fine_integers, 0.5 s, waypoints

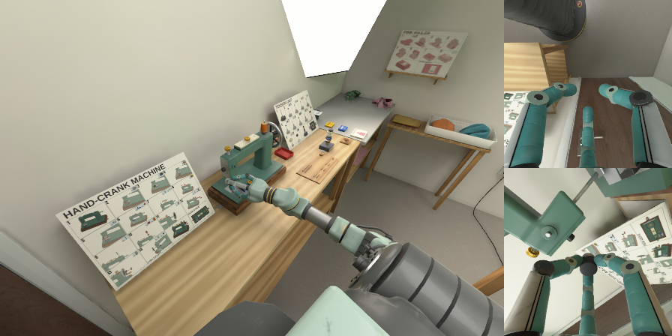R 591 -359 187, 93 36 -8, -37 89 -25, 20, tips 0 -18 146, 16 10 146, -16 9 147. L 304 346 399, -1 1 -100, -65 76 1, 39, tips 0 28 146, 24 -14 146, -24 -14 146. Base. Head -39 38. Camera 92 -54 714, 61 -49 -62, -63 -78 0
59140,-35949,18687,-5146,15723,877,2044,0,-1763,14624,1649,951,14636,-1552,909,14658,30354,34574,39931,10858,-29446,-118,3932,0,2782,14632,2403,-1423,14650,-2364,-1354,14630,0,0,0,-6768,6614

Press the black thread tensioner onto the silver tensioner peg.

57313,-43448,20007,-3601,15313,-493,562,0,59,13626,-624,-325,13189,848,-561,12973,30345,34591,39932,10862,-29455,-122,3884,0,2753,14706,2377,-1371,14628,-2375,-1355,14626,-6,3,0,-6751,6618
